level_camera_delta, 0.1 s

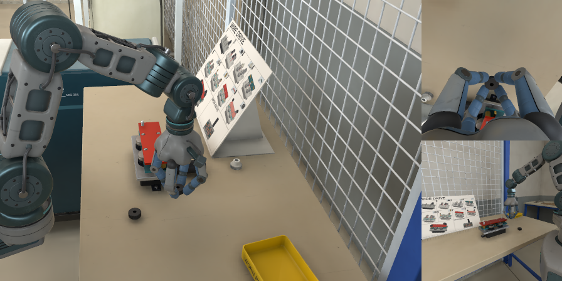R -38 689 857, -1 100 0, -96 -1 27, 23, tips 0 -21 157, 21 0 157, 0 21 158, -21 0 157. Base. Camera 773, 3 54 84, 100 -6 0

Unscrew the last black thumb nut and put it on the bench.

R508517479499519499485t500509496i485500492m498482491r518500491 B500500500
